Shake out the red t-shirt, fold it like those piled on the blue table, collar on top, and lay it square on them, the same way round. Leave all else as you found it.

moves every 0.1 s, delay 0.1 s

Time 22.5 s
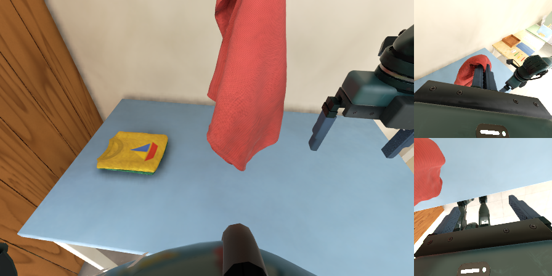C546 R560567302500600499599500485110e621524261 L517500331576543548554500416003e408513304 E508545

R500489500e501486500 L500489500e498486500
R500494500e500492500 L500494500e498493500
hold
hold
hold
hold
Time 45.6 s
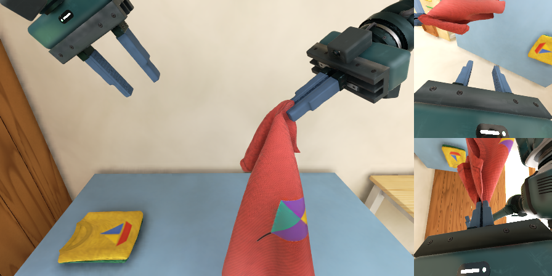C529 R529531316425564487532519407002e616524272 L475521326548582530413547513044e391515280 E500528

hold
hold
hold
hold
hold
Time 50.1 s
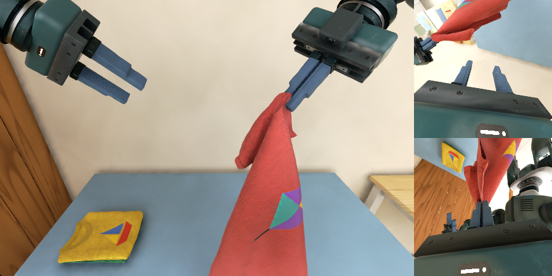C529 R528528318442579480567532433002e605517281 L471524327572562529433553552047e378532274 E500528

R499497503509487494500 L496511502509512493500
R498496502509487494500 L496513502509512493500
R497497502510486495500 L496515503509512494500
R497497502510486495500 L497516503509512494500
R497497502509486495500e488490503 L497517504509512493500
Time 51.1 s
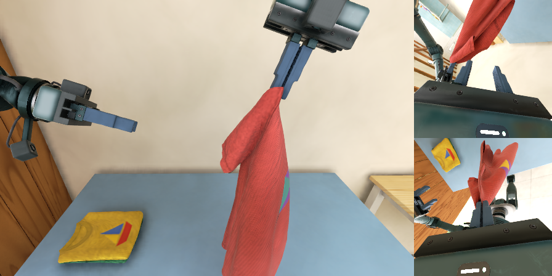C529 R525525321470594487595529490002e592509287 L467543331595532507480539590047e374554270 E500528

R496498502510487495500 L498527506510513494500
R495498502509486494500 L499529506510512493500
R495498502509486494500e491489497 L499531506509512493500
R494498502509487495500e493489495 L498533507509512493500
R494499502509487495500 L499533508509512493500
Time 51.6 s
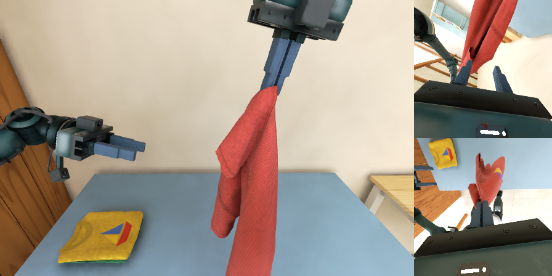C529 R523524322481598497597519517002e588505286 L466557335597520491504525597047e378563274 E500528

R494499502509486494500 L500536508509512494500
R493499502510486494500 L499538509509512494503
R493499501510486495500 L499540509509512493500
R493499501508487496500 L500538508509511493500
R496500501505493497500 L501524505506507496500
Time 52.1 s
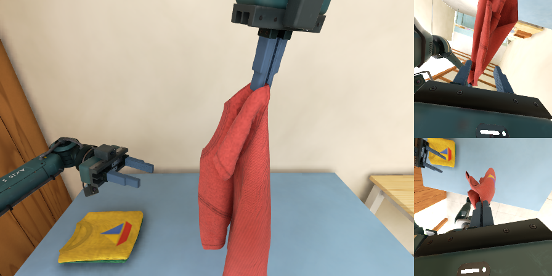C529 R519523323490599512589503546002e583502286 L465579340595510470530504595050e393577285 E500528

R498500501502498499500 L500508502
hold
hold
hold
hold
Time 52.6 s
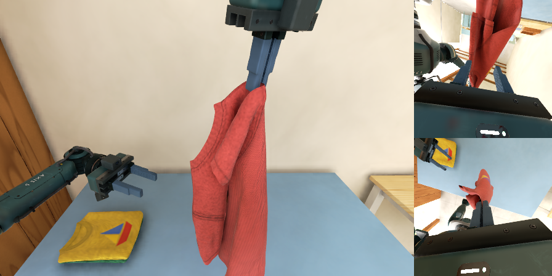C529 R518523324491598515587500550002e583502286 L465583341594509466534499594050e395578286 E500528

R501500500 L500500501
R501501500
hold
hold
hold
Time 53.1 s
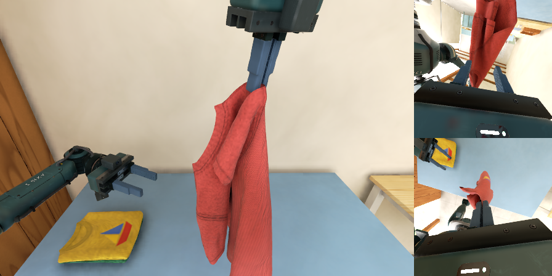C529 R518524324491598515587500550002e583502286 L465583341594509466534500594050e395578286 E500528

hold
hold
hold
hold
hold
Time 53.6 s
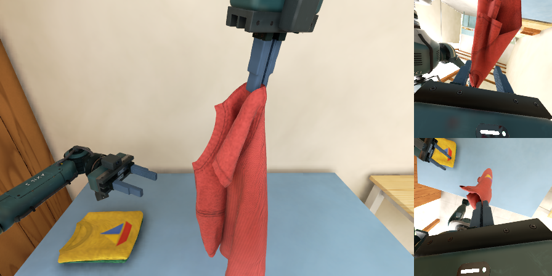C529 R518524324491598515587500550002e583502286 L465583341594509466534500594050e395578286 E500528

hold
hold
hold
hold
hold
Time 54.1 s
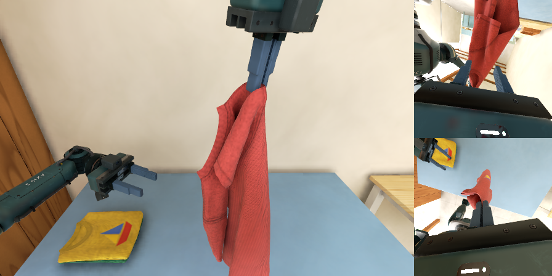C529 R518524324491598515587500550002e583502286 L465583341594509466534500594050e395578286 E500528

hold
hold
hold
hold
hold
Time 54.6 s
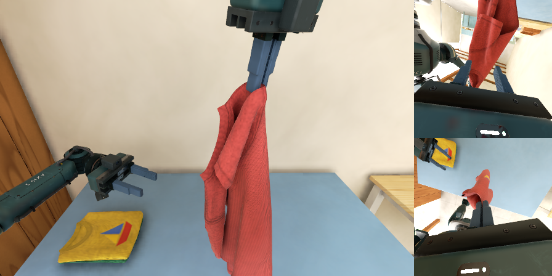C529 R518524324491598515587500550002e583502286 L465583341594509466534500594050e395578286 E500528

hold
hold
hold
hold
hold
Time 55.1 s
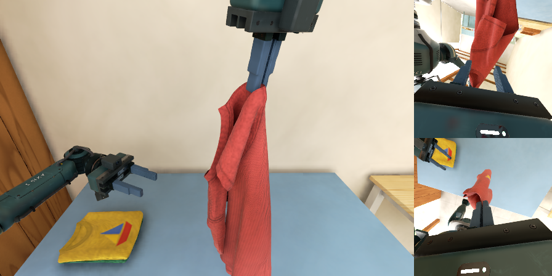C529 R518524324491598515587500550002e583502286 L465583341594509466534500594050e395578286 E500528

hold
hold
hold
hold
hold
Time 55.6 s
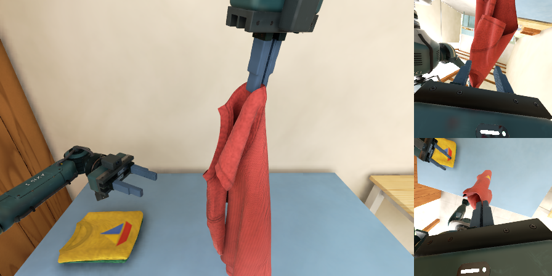C529 R518524324491598515587500550002e583502286 L465583341594509466534500594050e395578286 E500528

hold
hold
hold
hold
hold
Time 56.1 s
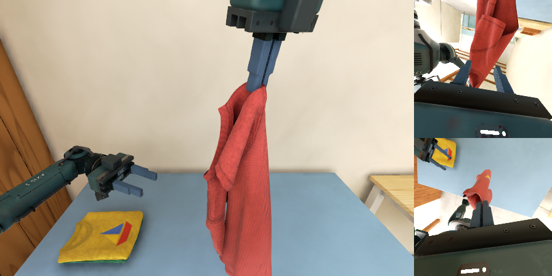C529 R518524324491598515587500550002e583502286 L465583341594509466534500594050e395578286 E500528

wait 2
R500499500500504500500 L502499498500498500500
R500499500500509500500 L504499496500495500500e488499490
R500500500500510500500 L504499495500494500500
R500500500500510500500e499491493 L505499495500494499500
R500500500500511500500e499486489 L505498495500494499500
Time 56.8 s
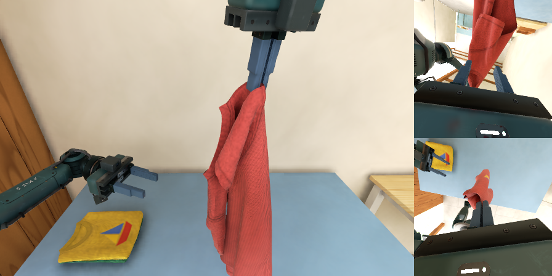C529 R518524324494599516593500537002e583500285 L467583339596508474526500597050e390578282 E500528

R500499499500511500500 L504498495500494500500
R500499499500510500500 L505499495500494500500
R500500501500510500500 L505499495500494499500
R500500501500510500500 L505498495500494499500
R500500500500510500500 L505498495500494499500
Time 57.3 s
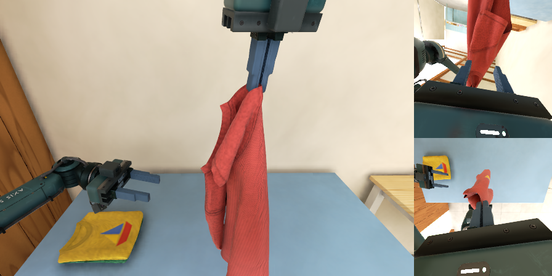C529 R518524324497599517598500518002e581497283 L470582336599507485515500599050e385578275 E500528

R500500499501511500500 L504499494500494499500
R500500500501511500500 L504498495500494500500
R500499500500510500500 L505498495500494500500
R500499500499510500500 L505499495501494499500
R500500500500510500500e497495496 L505499495500494499500
